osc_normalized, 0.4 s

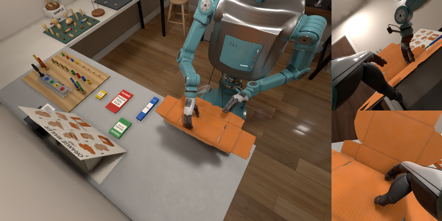R 555 -45 20, 5 38 -92, 100 0 5, 66, tips 16 6 125, 21 87 125, 4 86 125. L 413 80 30, 80 -21 -56, -54 13 -83, 96, tips 15 11 123, 21 -103 125, 4 -105 125. Base. Camera 1017 117 853, -44 -33 -83, -54 84 -5

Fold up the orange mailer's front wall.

[0.001, 0.001, -0.003, 0.000, 0.000, 0.000, -0.35, -0.003, 0.004, -0.008, 0.000, 0.000, 0.000, 0.000, 0.000, 0.000, 0.101, 0.003, 0.276, 0.012, 0.026, 0.005, -1.00, 0.000, 0.000, 0.000, 0.000, 0.000, 0.000, 0.000, 0.000, 0.000, 0.000, 0.000, 0.000]
